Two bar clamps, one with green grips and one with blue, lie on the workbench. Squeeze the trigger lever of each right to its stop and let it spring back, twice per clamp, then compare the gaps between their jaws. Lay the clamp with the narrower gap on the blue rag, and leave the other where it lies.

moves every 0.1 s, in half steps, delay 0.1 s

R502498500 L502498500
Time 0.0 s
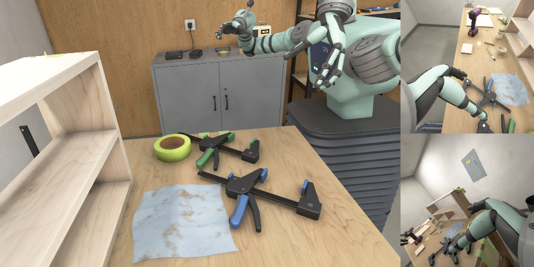C529 R524530484517519403402499482080t513490603i518589604m503590605e557562590 L547535376431573501461462584081t513510603i518411604m503411605e625507352

hold
L499504504504502499500
L495514511513504499500e497504497
L491522520521506497500e497504497
L486530530530508495500e493504496
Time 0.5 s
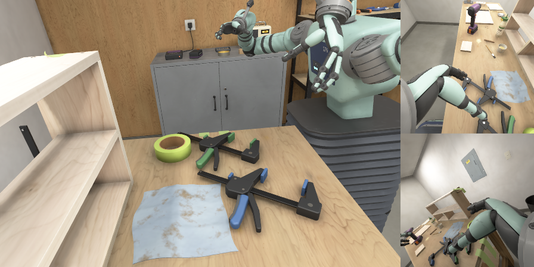C529 R524530484517519403402499482080t513490603i518589604m503590605e557562590 L546537378432573505462458582081t513510603i518411604m503411605e624507352

L482538539540508496500e489508493
L481540551552504497500e490510491
L480538563565500498500e490512491
L476532572577492499500e488514491
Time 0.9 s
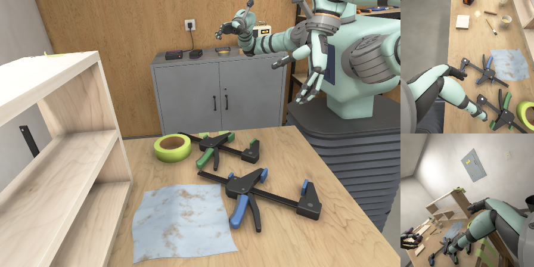C529 R524530484517519403402499482080t513490603i518589604m503590605e557562590 L542546387435569531464436568081t513510603i518411604m503411605e622509351

L468518579587482499500e488514491
L461502575596470497500
L451488562602456495500
L439476538603442491500
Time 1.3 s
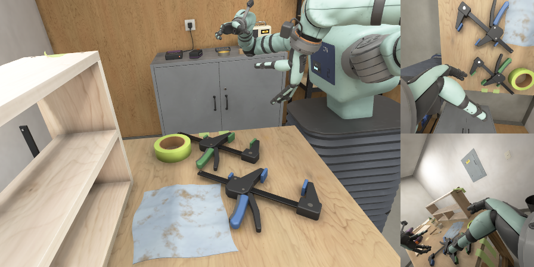C529 R524530484517519403402499482080t513490603i518589604m503590605e557562590 L534550404429540557457410510081t513510603i518411604m503410605e620512349

R504496501 L426472508605430485500
L417480471602420480500
L415498435595410476500
L422522406587404472500
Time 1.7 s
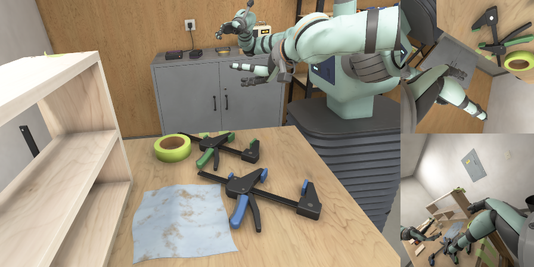C529 R524530484517519403402499482080t513490603i518589604m503590605e557562590 L516545405406511531468442425081t513510603i518411604m503410605e617515347

L440550386578402468500
L461574375569402464500
L488590375557406463500
L512596386546412464500
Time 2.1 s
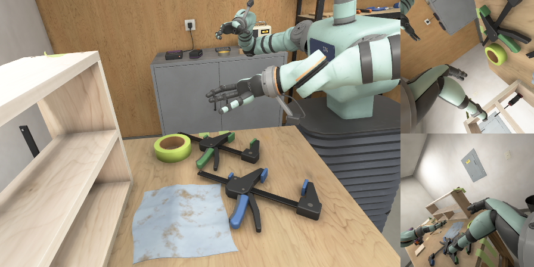C529 R524530484517519403402499482080t513490603i518589604m503590605e557562590 L502556379410533471530498405081t513510603i518411604m503410605e614519345

L531596401535422466500
L543586418527432468500
L545572437517444471500
L542556455512458476500
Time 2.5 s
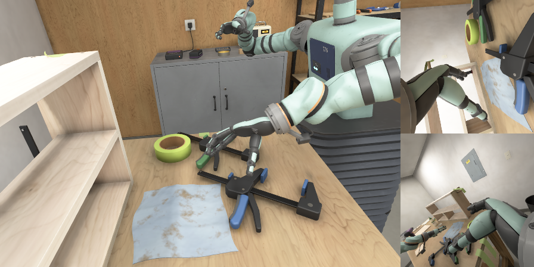C529 R524530484517519403402499482080t513490603i518589604m503590605e557562590 L509578356450565443579508440081t513510603i518411604m503410605e612520345

L532536471508470484500
L520516486504484493500
L509504496500494498500
hold
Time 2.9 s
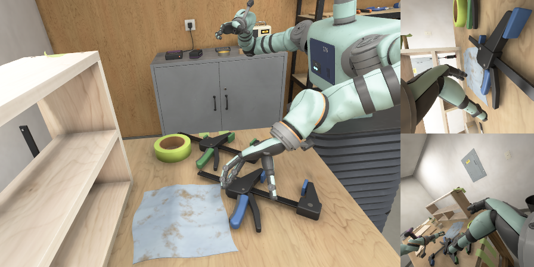C529 R524530484517519403402499482080t513490603i518589604m503590605e557562590 L516588348473574439592501460081t513510603i518411604m503410605e612520345

hold
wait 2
L501494502
L503492503
hold
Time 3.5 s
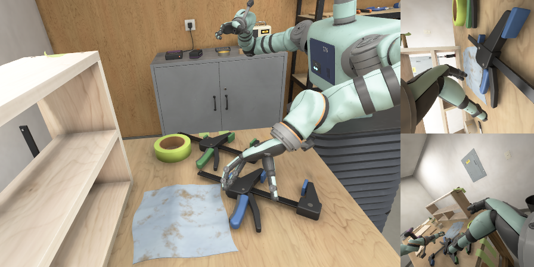C529 R524530484517519403402499482080t513490603i518589604m503590605e557562590 L517588348474574438592500461081t513510603i518411604m503410605e611520345

hold
hold
L498508493t500495501i500505501m500505500
L494520484
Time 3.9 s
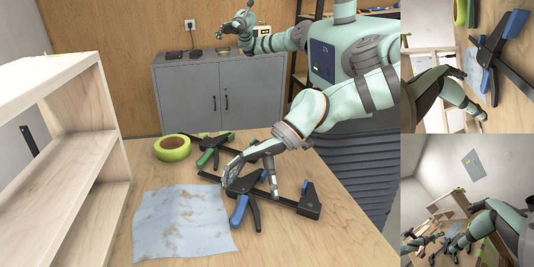C529 R524530484517519403402499482080t513490603i518589604m503590605e557562590 L517588348473574438592500461081t513510603i518411604m503411605e612520345

L491528479i500505501m500505500
L493532480t500497500i500501500m500501500
L497532489t500490501i500506501m500503500
L501530496t500498500i500502500
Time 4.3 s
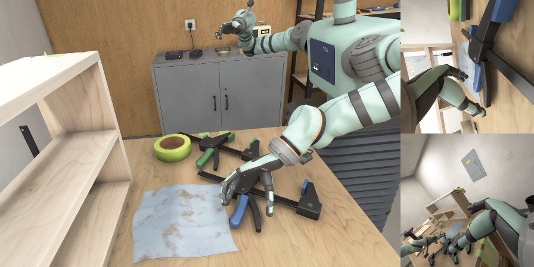C529 R524530484517519403402499482080t513490603i518589604m503590605e557562590 L515595344474574438592500461075t513504604i518417606m503416605e608522344

L502524500t500493501i500504501m500503500
L501516502t500499499i500500499m500502500
L501508502t500494499i500506499m500507500
Lt500491499i500509499m500512500
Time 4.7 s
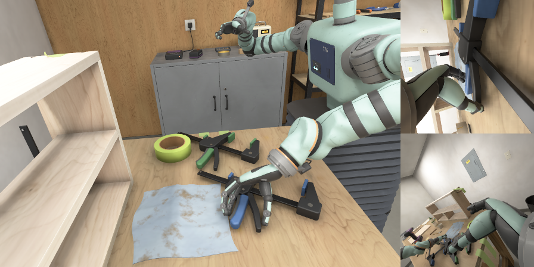C529 R524530484517519403402499482080t513490603i518589604m503590605e557562590 L514601343474574438592500461065t513498605i518421606m504419605e605524343

L500496502t500488500i500511500m500512500
Lt499500500i500513500m500512500
L499496504t500491500i500505500m500501500
L497496503t502474496i500513499m500504499
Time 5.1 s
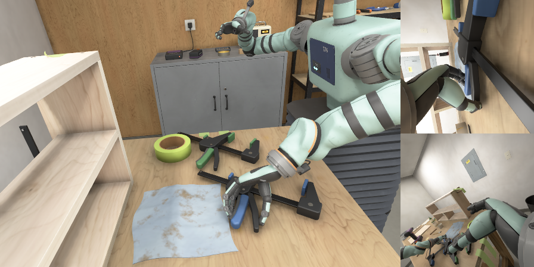C529 R524530484517519403402499482080t513490603i518589604m503590605e557562590 L514601343473574438592500461050t512494604i518432606m504432606e605525343

L497496505t504457487i499521495m500507497
L497496505t505459485i499525494m500511497
L495496505t505465484i499530490m500516496
L495494505i499531488m500516496
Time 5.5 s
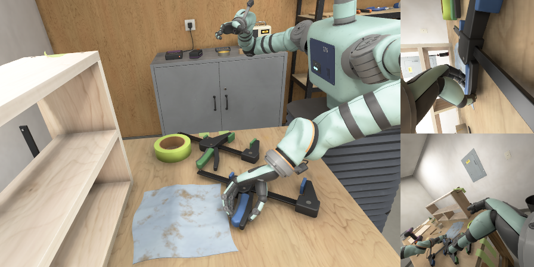C529 R524530484517519403402499482080t513490603i518589604m503590605e557562590 L513601344473574439592500461025t512475602i518437605m503436604e604525343

L497494503t506467484i499531488
L497496503t506468484i498528490m501512497
Lt504473489i497522493m500508499
Lm500508498
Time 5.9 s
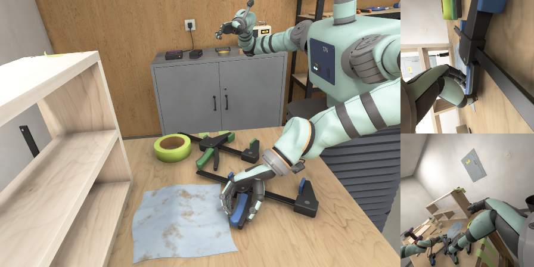C529 R524530484517519403402499482080t513490603i518589604m503590605e557562590 L512601345474574438592500461025t512477604i516440605m504439604e603526343

L502496500500500500500t506468485i501524491m500510497
Lt507465482i500527489m501511496
Lt506468485i500524491m501510496
Lt503483495i500513497m500505499
L506496501t499500500i499500500m499500500
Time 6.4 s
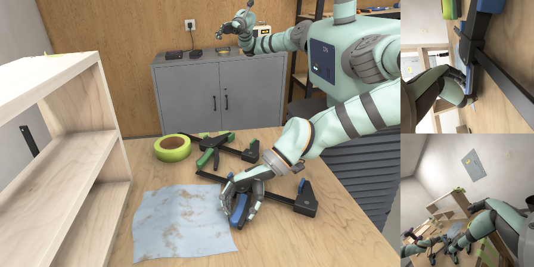C529 R524530484517519403402499482080t513490603i518589604m503590605e557562590 L511601344474574438592500461025t512477604i518440605m504439605e603526343

L508496500t499501500i499499500m499499500
L508496500t500501500i499499500m500498500
L508496500t500501500i500499500m500498500
L509496498i500499500m500499500
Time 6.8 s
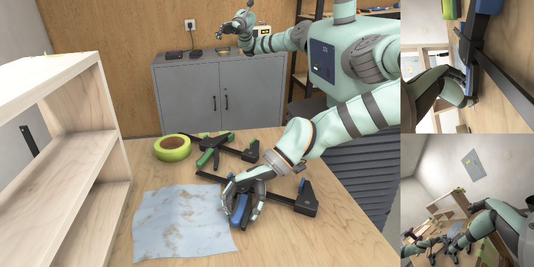C529 R524530484517519403402499482080t513490603i518589604m503590605e557562590 L512601344474574438592500461033t512482604i517436605m503436605e603525343

L507496498t500508500i500494500m500493500
L507496498t500515499i500487499m501487499
L508496500t500518499i500484499m501483499
L506496500t500515498i501489499m501491499
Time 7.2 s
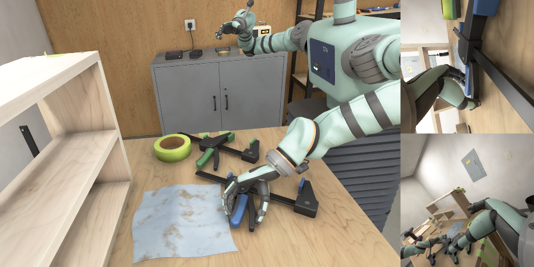C529 R524530484517519403402499482080t513490603i518589604m503590605e557562590 L514601344474574438592500461050t513491605i517428606m503428605e605525343

L504498499t500508499i501497500m500498500
Lt500500501i500502500
Lt500490501i500508500m500506500
L501496502t500485501i500512500m500511500
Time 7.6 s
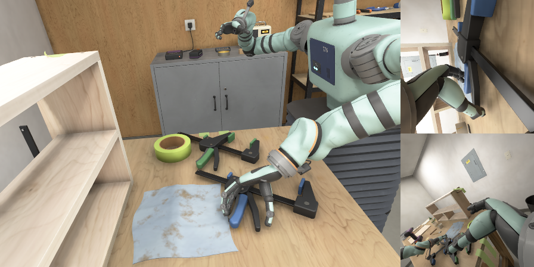C529 R524530484517519403402499482080t513490603i518589604m503590605e557562590 L514601343474574438592500461073t512504603i518419605m504419605e605525343

L499496504i500514500m500513500
L497496503t500489500i500506501m500512501
L495496503t501492500i500505500m500501500
L495496505t502475496i499514498m500503499
